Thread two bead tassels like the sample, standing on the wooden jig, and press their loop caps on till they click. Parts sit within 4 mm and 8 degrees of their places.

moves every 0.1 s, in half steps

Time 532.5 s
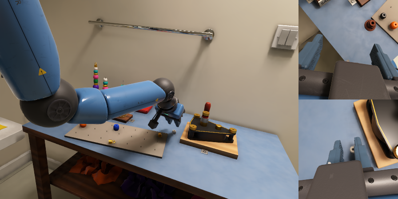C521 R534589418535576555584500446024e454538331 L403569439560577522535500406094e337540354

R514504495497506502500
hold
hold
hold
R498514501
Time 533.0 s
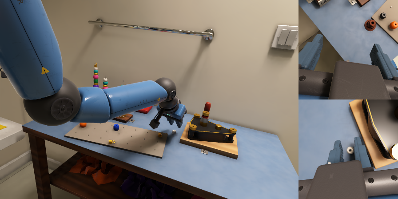C521 R535589417536577553583500444024e455537332 L403569439560577522535500406094e337540354

R498530501
R498534501
R500530500
R500520500
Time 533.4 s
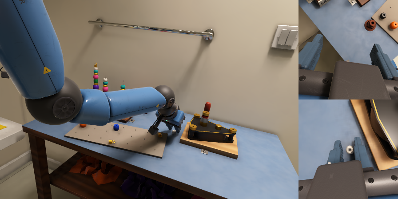C521 R535596418535577553583500444024e456537333 L403569439560577522535500406094e337540354

R500508500
hold
hold
R500500500500500500475
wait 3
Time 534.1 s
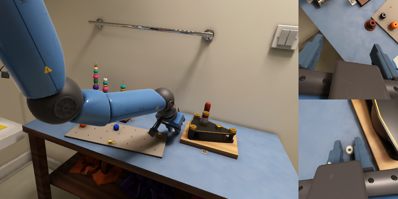C521 R535597418536577553583500444024e456537333 L403569439560577522535500406094e337540354

hold
hold
hold
hold
R496488501
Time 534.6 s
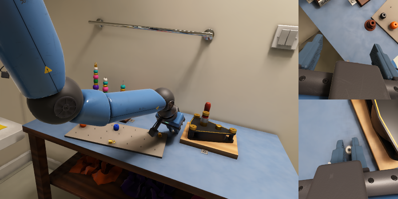C521 R535597418536577553583500444016e456537333 L403569439560577522535500406094e337540354

R486476505499498498500
R469460512499496498500
R453446520500494500500
R439438525500492500500
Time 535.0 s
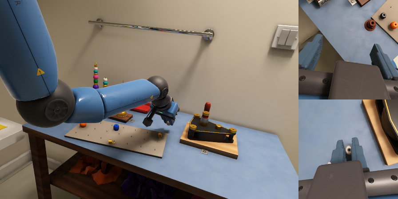C521 R527587421534577554585499447016e453538331 L403569439560577522535500406094e337540354

R432436529501492502500
R429438532501492502500
R429438532500490500500
R428438530500490500500
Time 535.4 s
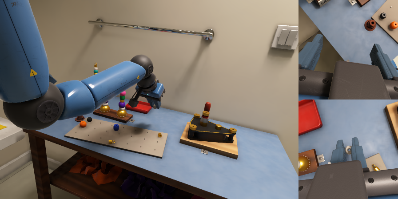C521 R511573428531577556588499453016e448539330 L403569439560577522535500406094e336540354

R428438530500492500500
R429440532500492500500
R428440533501492502500
R425440533501492502500
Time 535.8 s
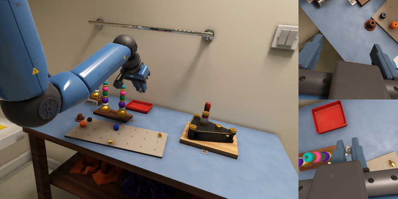C521 R495560435527577558591500458016e446539332 L403569439560577522535500406094e337540354

R425444533500492500500
R429452532500492500500
R437460529500494500500
R451476521500496500500
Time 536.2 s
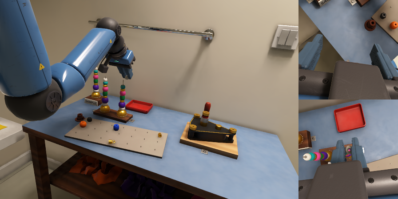C521 R480550441525577559593499462016e444538336 L403569439560577522535500406094e337540354

R469490512
R486496505
R497498502
hold
hold
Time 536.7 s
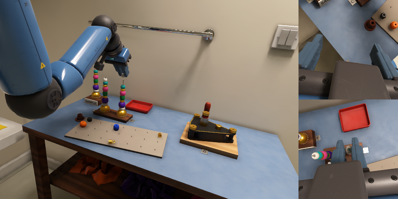C521 R477549442524576560593499463016e443538338 L403569439560577522535500406094e337540354

R500508500
R500516500
R500522500
R502526499
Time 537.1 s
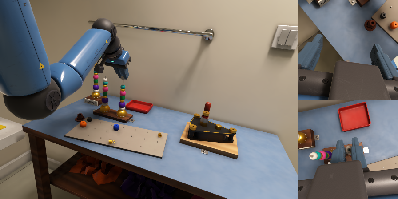C521 R477552443524577560593499463016e443538337 L403569439560577522535500406094e337540354

R502528499
R499526498
R499516498
R500508500500498500512
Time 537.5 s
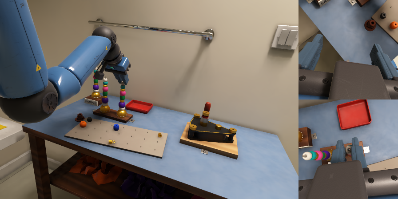C521 R477557442524577560593499463016e443539335 L403569439560577522535500406094e337540354

hold
hold
hold
hold
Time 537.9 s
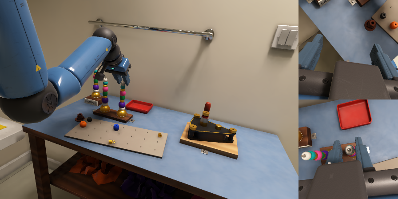C521 R477558442524577560593499464028e443539334 L403569439560577522535500406094e337540354

hold
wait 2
R500496500 L500496500
R500484500e500484500 L500484500e499484498
R500468500e500466500 L500468500e499466498
